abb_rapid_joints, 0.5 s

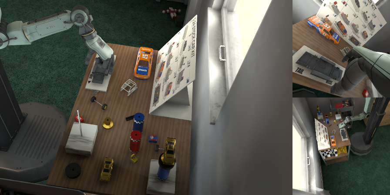R joints -22 -8 116 -19 -87 24, 452 97 861, -19 -12 -97, 98 -12 -17, 66, tips 19 -2 149, 19 114 150, 8 53 90, -13 49 79. Torso joints 734. Camera 760 -844 1850, -5 63 -77, 98 18 9
MoveAbsJ [-22.3,-8.0,115.9,-18.8,-86.9,23.5], vmax, fine, tool0;
g_MoveTo 66.2;
Set_thumb [19.3,-1.9,148.7];
Set_index [19.2,113.9,150.1];
Set_middle [8.0,52.8,89.5];
Set_ring [-13.5,48.9,79.3];
Set_torso [734.2];

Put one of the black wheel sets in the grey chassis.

MoveAbsJ [0.7,-12.2,119.3,0.7,-80.3,16.5], vmax, fine, tool0;
g_MoveTo 65.8;
Set_thumb [19.4,-1.8,148.7];
Set_index [19.2,113.5,150.0];
Set_middle [8.0,52.9,89.2];
Set_ring [-13.5,48.8,78.7];
